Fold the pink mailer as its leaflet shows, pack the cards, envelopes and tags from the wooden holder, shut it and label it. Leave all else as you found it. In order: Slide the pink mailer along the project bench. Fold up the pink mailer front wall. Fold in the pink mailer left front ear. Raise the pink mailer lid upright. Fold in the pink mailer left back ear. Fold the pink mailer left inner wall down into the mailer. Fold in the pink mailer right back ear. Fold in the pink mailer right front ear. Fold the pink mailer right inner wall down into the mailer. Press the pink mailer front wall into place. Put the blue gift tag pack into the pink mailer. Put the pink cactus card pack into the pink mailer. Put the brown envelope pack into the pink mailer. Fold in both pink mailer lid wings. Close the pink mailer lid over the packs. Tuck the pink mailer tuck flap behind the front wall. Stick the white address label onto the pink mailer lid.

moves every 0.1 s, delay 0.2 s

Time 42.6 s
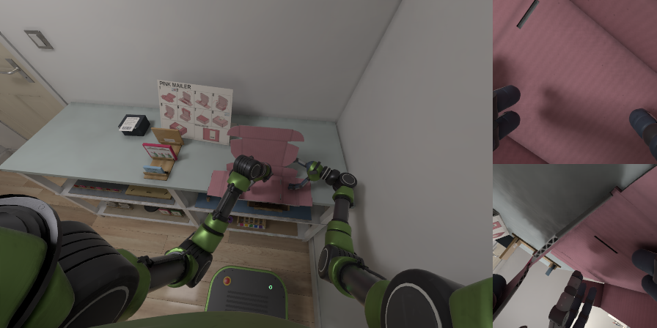C554 R552684363414548517519561423107t500434645i512554647m488562647e568653263 L514685354494599516590499543089t500554646i512448647m488448647e457656268 E507554

L478485519509518491500t500484499i500512499m500513499
Rt500501500 L475486518509518491500t500496500i500503499m500503499
L473487516509519491500
L471488516510519491500m500496500
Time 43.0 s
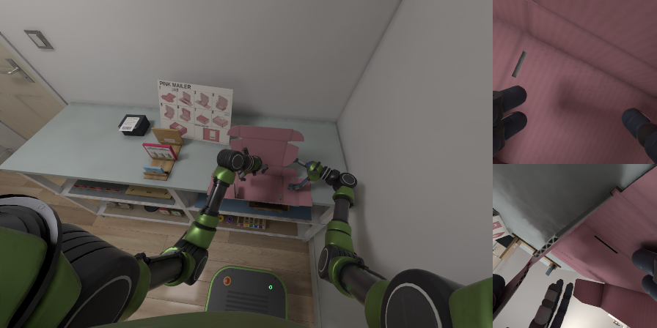C554 R552684363414548517519561423108t500433646i512554647m488563647e568653263 L509679361509596525597486522077t500547646i512453647m488453647e454656269 E507554

Rm500501500 L470490515510519491500i500498500
L470492514509518491500
L470494514509518491500
L471496514509519491500
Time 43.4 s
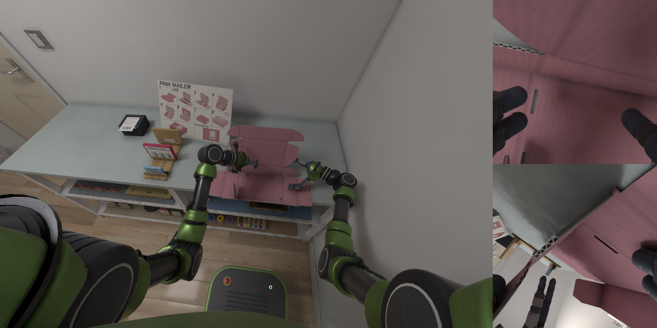C554 R552684363414549517519561423107t500434645i512554647m488563647e568653263 L499674367528590532596472494076t500547645i512454646m488454646e450656270 E507554

L473497515509519491500
L477499515509519491500
L482502515509519492500
L490506516508519492500
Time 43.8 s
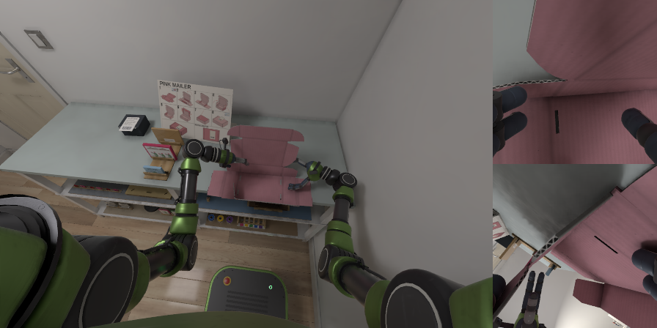C554 R552684363414549517519561423108t500434645i512554647m488563647e568653263 L490672372545583533588464470076t500547645i512454646m488454646e447655275 E507554

L496511517507517493500
L502518516505513495500
L503525512503508496500
L502527502500504498500
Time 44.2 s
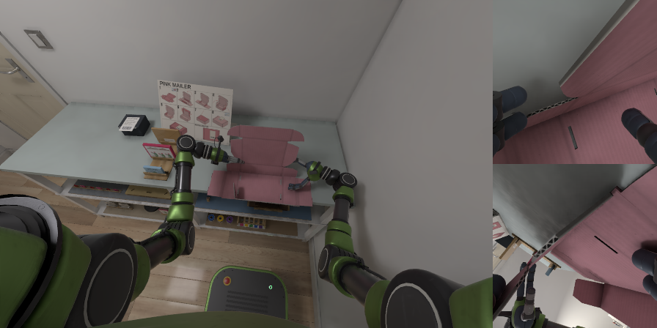C554 R552684363414549517519561423108t500434645i512554647m488563647e568653263 L487674378560575529576460448076t500547645i512454646m488454646e444652284 E507554

L499523492497500498500
L496513482493495497500
L497503476488492495500
L500496472485490493500
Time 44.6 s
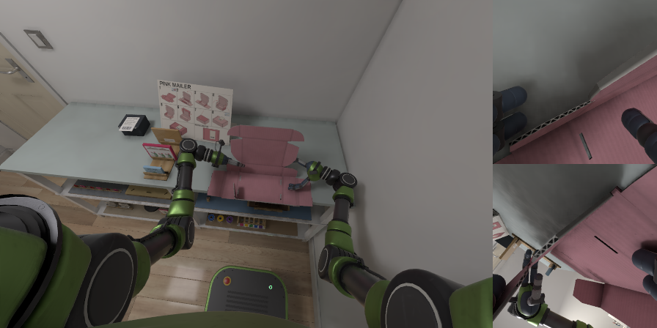C554 R552684363414549517519561423108t500434645i512554647m488563647e568653262 L487683378564573526572457445076t500547645i512454646m488454646e444650288 E507554

L507493471484489493500
L516492471486489494500
L525493474489490496500
L532495479491492497500
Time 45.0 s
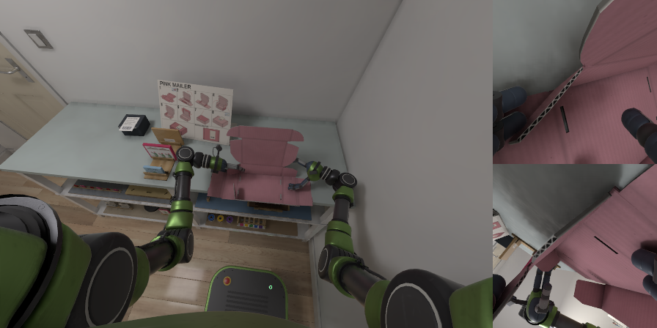C554 R552684363414549517520561423107t500434645i512553647m488563647e568653263 L488682369566572522574444462077t500547645i512454646m488453646e444654279 E507554

L537497485493492497500m500501500
L540499492496491497500
L540501499498490497500
L540503506500490497500
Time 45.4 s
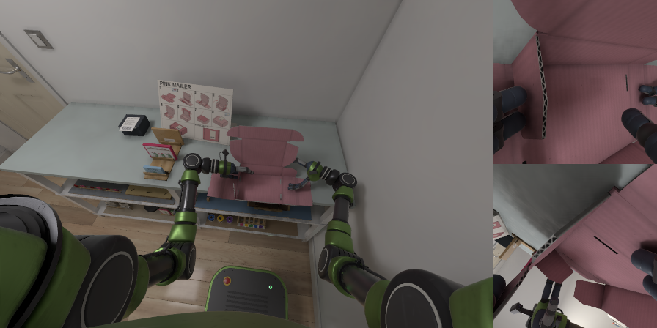C554 R552684363414549517520561423107t500434645i512553647m488563647e568653263 L499680362566572521575438476077t500547645i512453646m488453646e446657269 E507554

L535503510502490498500
L523503508i500502501
Li500503501
L502500501501499499500
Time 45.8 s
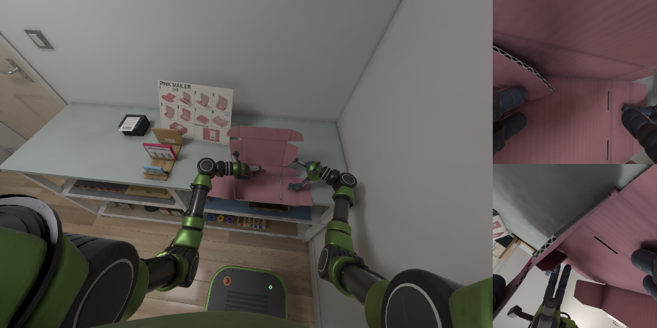C554 R552684363414549517520561423107t500434645i512553647m488563647e568653263 L512681364565571529576437485077t500547645i512452646m488454646e448657266 E507554

hold
hold
L488495493499503500500t500506500i500495500m500494500
L478489486498505501500t500508500i500491500m500492500
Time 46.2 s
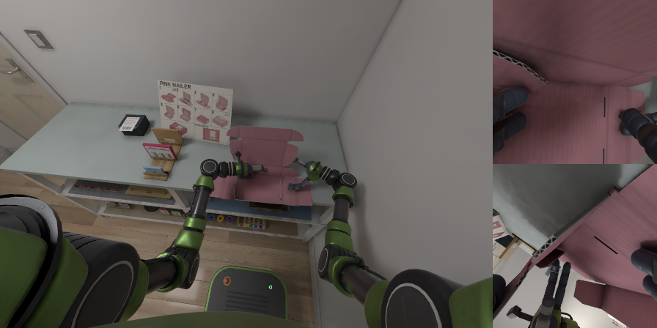C554 R552684363414549517520561423107t500434645i512553647m488563647e568653263 L513681364565570531576436486076t500547645i512454647m488454646e449657265 E507554

L471478481498506501500i500490499
L472470480498506502500i500492499
L471466478500505505500i500497499
L468469477502504508500i500501500
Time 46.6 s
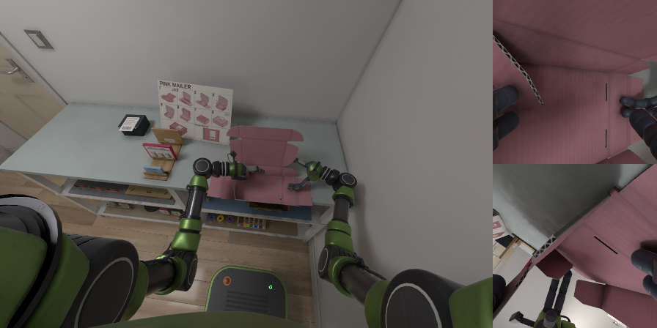C554 R552684363414549517519561423107t500434645i512553647m488563647e568653263 L506676360566571526575436483091t500554645i512446647m488447647e448658263 E507554

L461479476505503513500
L454489477506502517500
L452499477507501520500
L453508477507501521500
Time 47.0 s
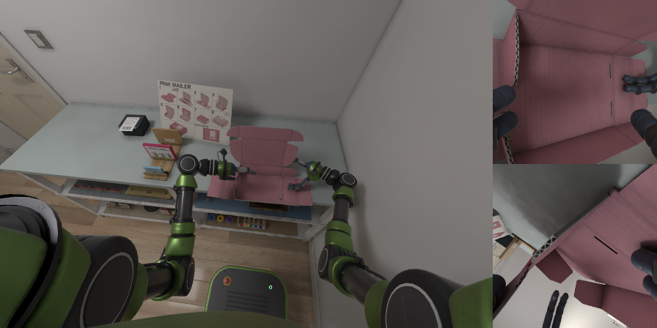C554 R552684363414549517519561423107t500434645i512553647m488563647e568653263 L494667352559577526581445478092t500555645i512445646m488446647e446658260 E507554

L457516476506501522500
L461523476505500522500
L465530476505499522500
L468537477505499522500
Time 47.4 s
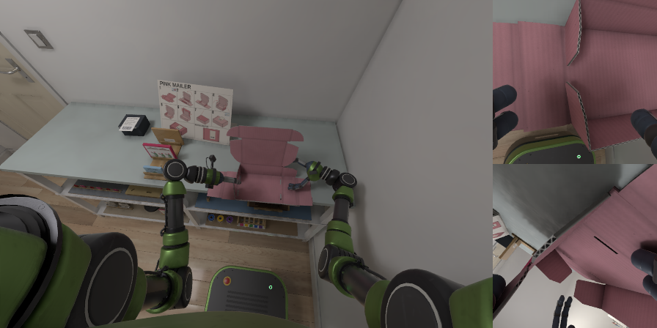C554 R552684363414549517520561423107t500434645i512553647m488563647e568653263 L478670344539586533591469473092t500555645i512446647m488446646e446659252 E507554

L470543480506499522500
L471547484506498522500
L470548491508498521500
L468545499510498520500
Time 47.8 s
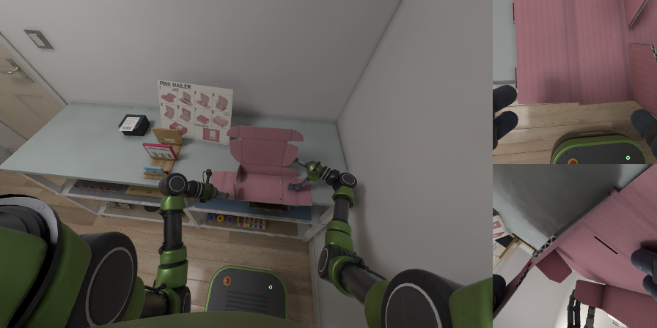C554 R552684363414549517520561423107t500434645i512553647m488563647e568653263 L468681338519590538596492473092t500555645i512446647m488446646e447658240 E507554

L464538509513499517500
L462527518515499514500
L466513522513499510500
L475500523510499505500
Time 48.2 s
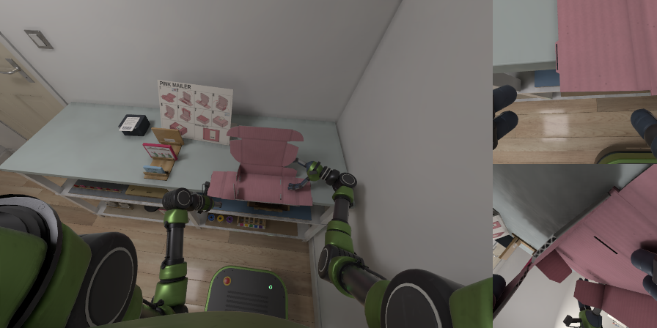C554 R552684363414549517520561423107t500434645i512553647m488563647e568653263 L454697338495586551595520476092t500555645i512446647m488446646e447656229 E507554

L487488518505499496500
L496481512502499489500
L502477505499498483500
L505476502498497480500
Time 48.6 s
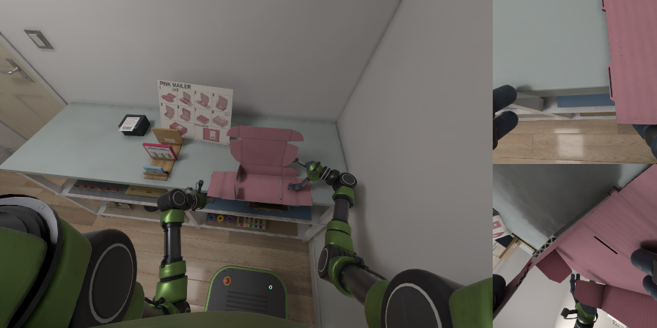C554 R552684363414549517520561423107t500434645i512553647m488563647e568653263 L446698345490579560594527480092t500555645i512446647m488446646e449657231 E507554

L508477499497497478500
R497506501503500500500 L511480498496496478500
L514483498495496478500t500501500
L516486498494495479500
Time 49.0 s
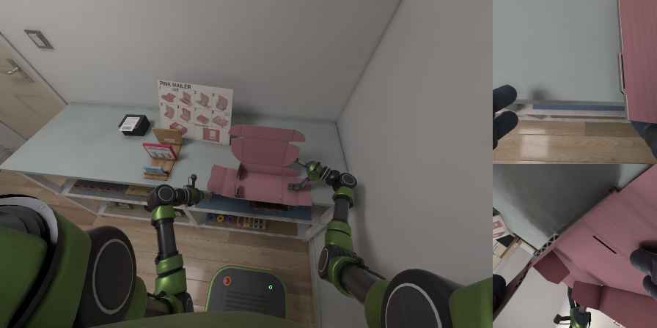C554 R552684363414548517519561423107t500434645i512552647m488563647e568653263 L449689346509581558598502482092t500555645i512446647m488446646e450657235 E507554

L518487498493495479500
L519488497492495480500
R498506500 L519487497490494481500
L519487497489493482500t500502500
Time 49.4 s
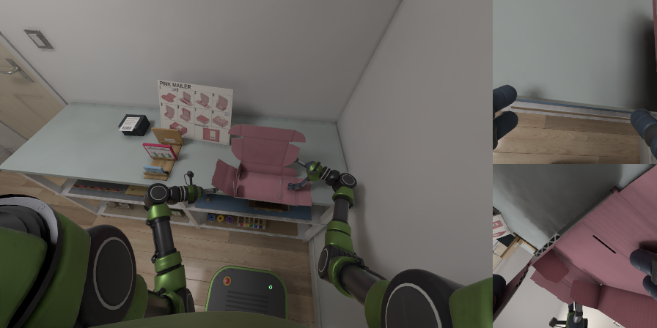C554 R552684363414548518519562424107t500434645i512552647m488563647e568653263 L455684345526581553596476489092t500555646i512446647m488446646e450658237 E507554

L519487497488493482500
L520489497488493482500
L520492496487494483500
L520495495487494483500
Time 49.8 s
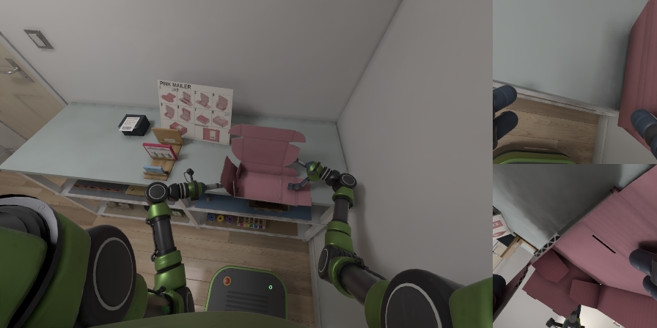C554 R552684363414548518519562424106t500434645i512552647m488563647e568654263 L462680343540580544589455501092t500555646i512446647m488446646e450658238 E507554

R498506500502499500500 L520497494486494483500
L520499494486494483500
R497505499504497500500 L520500494486494483500
R496505498506495499500 L520502494486494484500t500502499
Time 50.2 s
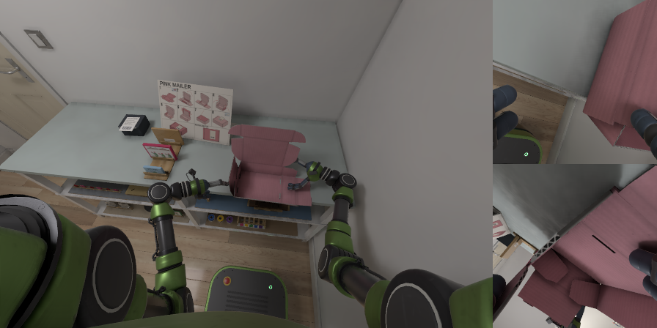C554 R552684363414548517519562424106t500434645i512552648m488563647e568653263 L469678341553578535578440516092t500555646i512446647m488446646e450658237 E507554

R495504497507492499500 L520503493486494484500
R495504497508491500500 L519504493486494484500
R495503497508491500500 L519504493486494484500t500502500
R495503496508491500500 L518503494486493485500
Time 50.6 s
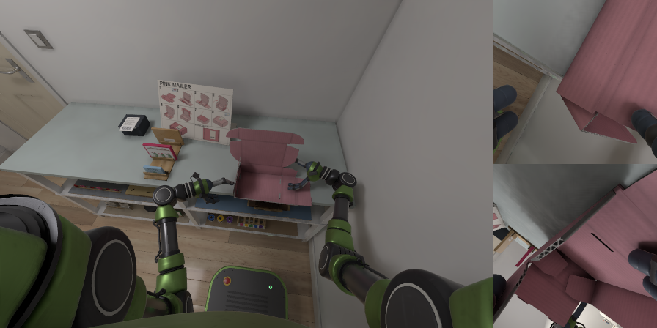C554 R551684362413548514524565428106t500434645i512551648m488563647e569653264 L476678339565571526564430533093t500555645i512446647m488446646e449658236 E507554

R495503496507491500500 L517503494485493485500
R495503496506492500500 L516503494486493485500
L516504493486493484500
L515504494486492484500
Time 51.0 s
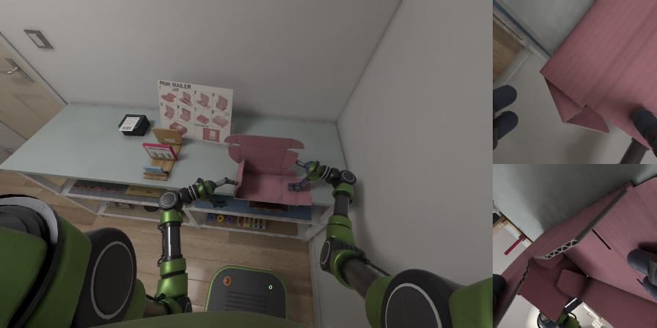C554 R550683361412547509531570436105t500434645i512550648m488563647e570651267 L482679336576562520547427550093t500556645i512446647m488446646e450657233 E507554

L515504494486492484500t500500501
L514504494487493486500
L510503495491495490500
Lt500499500
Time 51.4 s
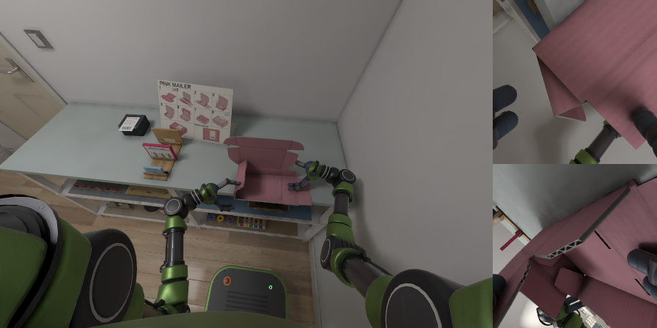C554 R550683361412547507532571437105t500434645i512550648m488563647e571651269 L487680334584551518530429564094t500557645i512446647m488446646e450656229 E507554

hold
hold
Lt500499500
L501500500t500496500i500504500m500504500
R498505499 L501499503500498501500t500488500i500512500m500512500
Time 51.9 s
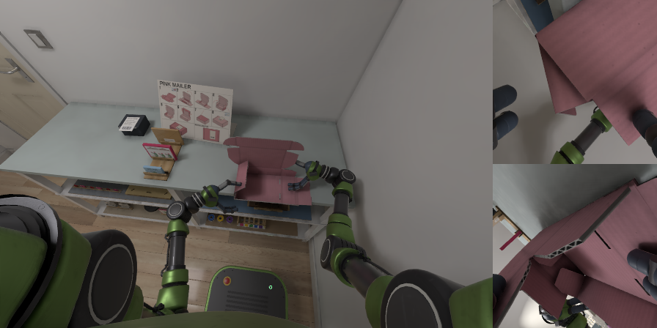C554 R550683361412547507533571438105t500434645i512550648m488563647e571651269 L489680333588545518520432571093t500556646i512446647m488446646e449656226 E507554

R498506499 L501497505500495501500t500488500i500512500m500512500
L502497506500495501500t500487500i500512500m500512500
R497507499 L503498506t500487500i500512500m500512500
L505499507499499503500t500488500i500512500m500512500
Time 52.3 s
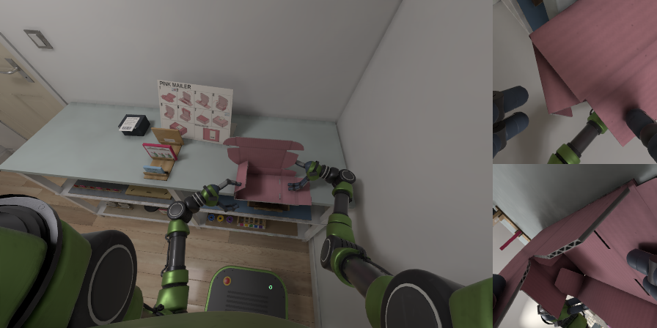C554 R550683361412547507533571438105t500434645i512550648m488563647e571651269 L490680335587545521517432572076t500549645i512456647m488456646e449656226 E507554

L506501507498500504500t500488500i500511500m500511500
L507503507497502506500t500488500i500499500m500505500
L507505506497503508500t500495499i500504499m500503499
L507506506496504510500t500485496i500512497m500511497
